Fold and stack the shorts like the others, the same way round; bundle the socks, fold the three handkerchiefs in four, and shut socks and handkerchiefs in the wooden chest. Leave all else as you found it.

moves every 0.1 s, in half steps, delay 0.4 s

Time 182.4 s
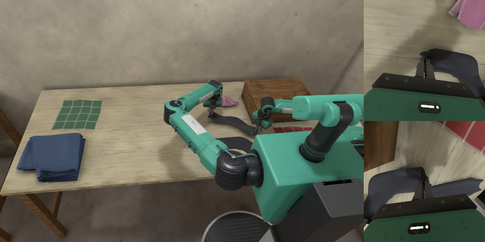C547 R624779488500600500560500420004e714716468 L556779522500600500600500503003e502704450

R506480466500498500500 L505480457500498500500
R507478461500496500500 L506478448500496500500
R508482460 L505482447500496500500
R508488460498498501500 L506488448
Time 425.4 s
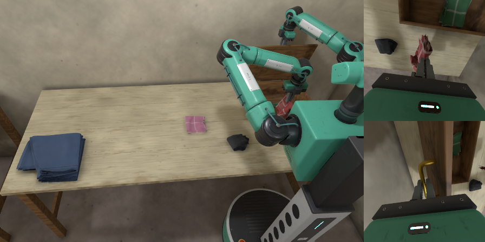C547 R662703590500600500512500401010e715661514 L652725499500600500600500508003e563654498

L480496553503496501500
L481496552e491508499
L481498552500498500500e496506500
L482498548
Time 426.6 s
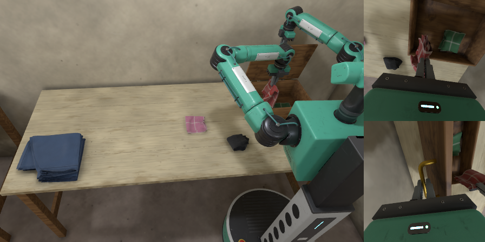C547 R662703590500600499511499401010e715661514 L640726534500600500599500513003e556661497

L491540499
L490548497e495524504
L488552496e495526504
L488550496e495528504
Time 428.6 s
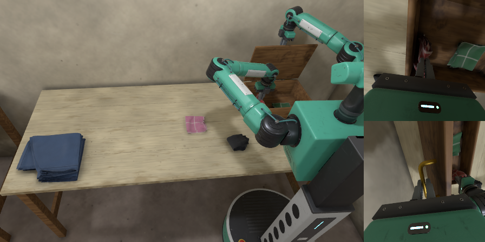C547 R662703590500600499511499401010e715661514 L633761538500600500599500513003e553679500

L523514500501500504500
L528516500
L530518501499500503500
L532520500499500503500e542508516
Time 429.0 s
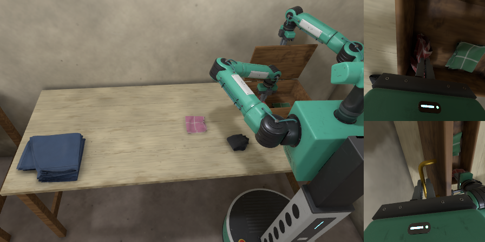C547 R662703590500600499511499401010e715661514 L637764539498600499599502512003e558681502

L534522500501500504500e547508516
L535522502501500504500e544518515
L533522502
L533522502499500503500
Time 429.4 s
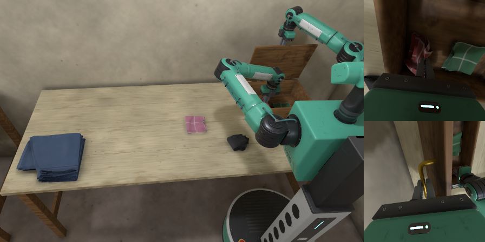C547 R662703590500600499511499401010e715661514 L644769539495600499599505512003e567683506

L530522501
L530522499501500504500
L528524500
L526524501501500502500
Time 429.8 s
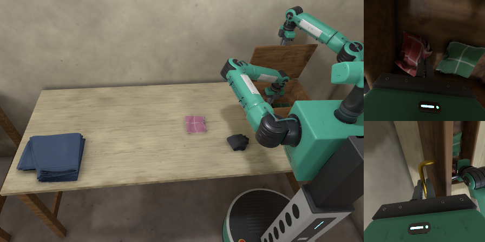C547 R662703590500600500511500401010e715661514 L651775541493600499599507512003e576687509

L523522500499500503500
L515512499
hold
hold
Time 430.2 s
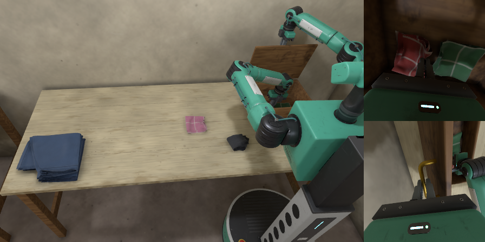C547 R662703590500600500511500401010e715661514 L657779541491600499599509512003e582689510

hold
L501498497
hold
hold
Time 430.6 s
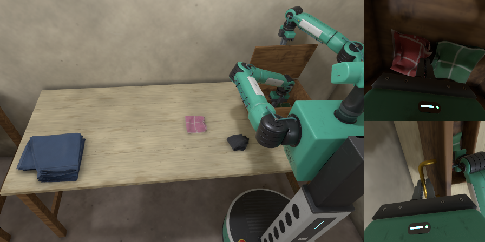C547 R662703590500600500512500401010e715661514 L659782541490599498599510512003e586692511

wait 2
L504500499
L506504498
L506504498
L506502498500500500506
L508500499
L508498499502500499510
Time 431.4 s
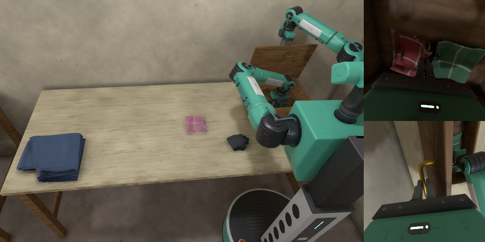C547 R662703590500600500512500401010e715661514 L660782541490599499599510512003e587692511

L508496499501500497500
L508496499501500497509
L507498497501500497500
L507498497501500497509
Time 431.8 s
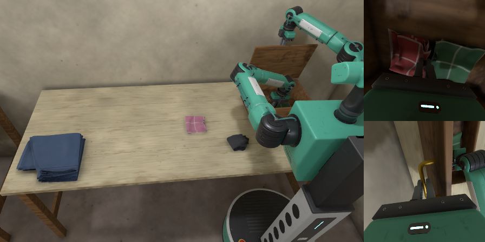C547 R662703590500600500512500401010e715661514 L661783542490599498599510512009e588693511

L506496498
L504494499499500498500
L501490497
L499482498500500496505
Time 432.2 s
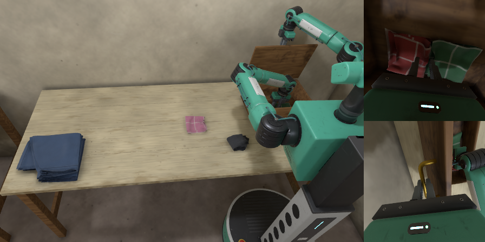C547 R662703590500600500512500401010e715661514 L663783542492600499599508512027e588693511

L499472498
L499464498501500497503
L501456497501500497500
L499456498
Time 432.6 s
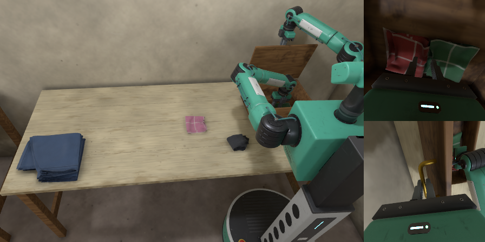C547 R662703590500600500512500401010e715661514 L664782542493600499599507512036e588693511

L499472496499500498500
L499488498
hold
L499498498
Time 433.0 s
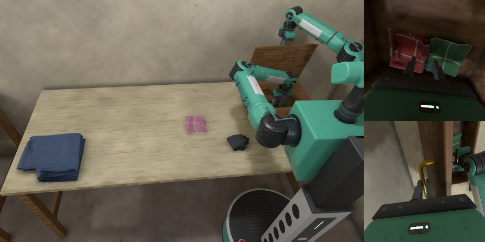C547 R662703590500600500512500401010e715661514 L664775542496600500599504512044e585689511

hold
hold
hold
hold
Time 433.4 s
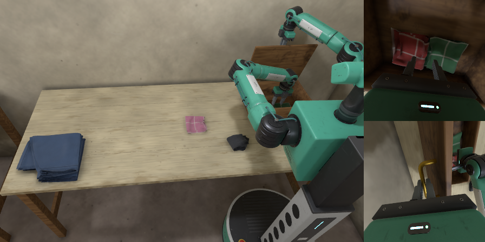C547 R662703590500600500512500401010e715661514 L664772542496600499599504512044e584688510

L499498496
hold
L499498498
hold
L499480498
L497450497
L492430495501500497503
L487428494e478462493
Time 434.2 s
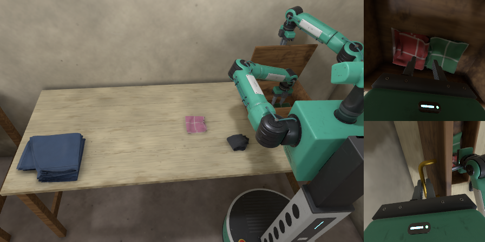C547 R662703590500600500512500401010e715661514 L663772542496600499599504512044e584688510

L483436494499500498503e480462493
L482448492e480472493
L476456494
L469464492502500499500
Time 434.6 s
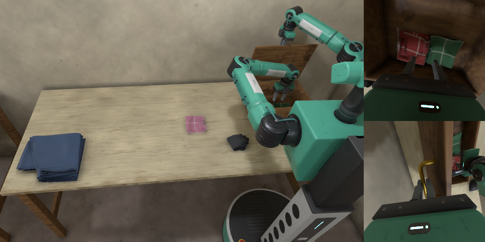C547 R662703590500600500512500401010e715661514 L662759541498600500599502512047e580680509

L462468489
L454472486
L446474487499500498500
L441476486
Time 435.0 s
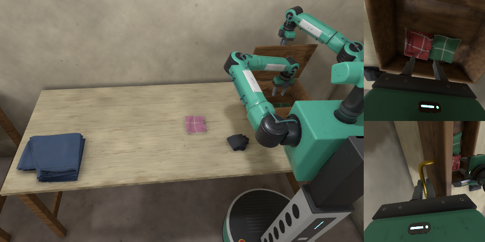C547 R662703590500600500512500401010e715661514 L658750540498600500599502512049e576676508

L438482483
L438488483
L438492483
L438496483500500500500e448498471
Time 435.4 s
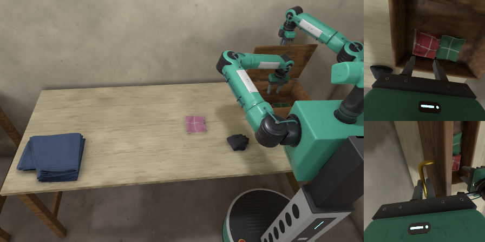C547 R662703590500600500512500401010e715661514 L647745538500600500599500512049e565672504

L438498483e447500469
L436500484500498500500e447504467
L434502485e445506463
L432502483499500498500e446510461
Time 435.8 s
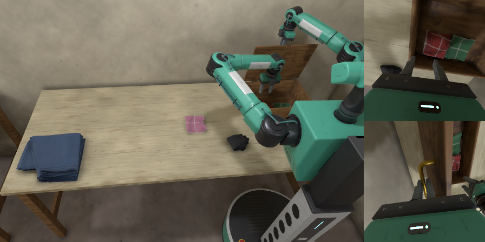C547 R662703590500600500512500401010e715661514 L633743535500600500599500512049e552671498

L429502482e445510457
L427502483
L429504482500498500500
L427504483
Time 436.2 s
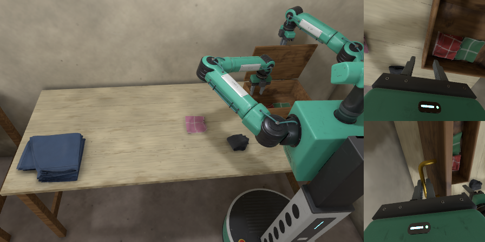C547 R662703590500600500512500401010e715661514 L617744531501600500599499513049e537672487

L426506481
L426506481
L428506480502500499500e460510447
L429506482e461506444
